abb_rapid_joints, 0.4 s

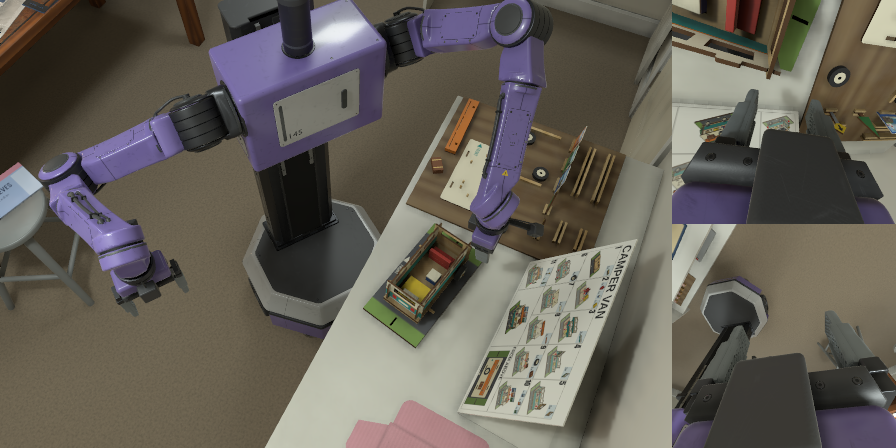R joints 135 108 68 124 -26 -152 82, 330 -460 230, 0 0 -100, 0 -100 0, 94. L joints 132 25 30 102 -41 -69 -82, 504 227 118, 0 18 -98, -53 83 15, 60. Torso joints 739. Base. Camera 900 -333 1298, -45 21 -87, 46 89 -3
T_ROB_R: MoveAbsJ [134.8,108.4,67.6,124.1,-25.7,-152.0,82.1], vmax, fine, tool0;
T_ROB_R: g_MoveTo 94.0;
T_ROB_L: MoveAbsJ [132.1,25.2,29.5,102.1,-41.2,-69.4,-81.7], vmax, fine, tool0;
T_ROB_L: g_MoveTo 59.9;
Set_torso [739.5];
Set_base [0.0,0.0,0.0];

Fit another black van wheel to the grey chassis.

T_ROB_R: MoveAbsJ [134.9,108.4,67.5,124.1,-25.8,-151.9,82.0], vmax, fine, tool0;
T_ROB_L: MoveAbsJ [144.2,9.7,17.7,122.1,-70.6,-56.0,-43.6], vmax, fine, tool0;
